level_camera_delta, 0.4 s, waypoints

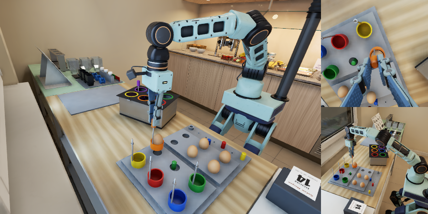R -3 306 511, 0 100 0, -54 0 84, 16. Base. Camera 491, 3 45 89, 100 -7 0

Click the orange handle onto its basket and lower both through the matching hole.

R471421619501483500484
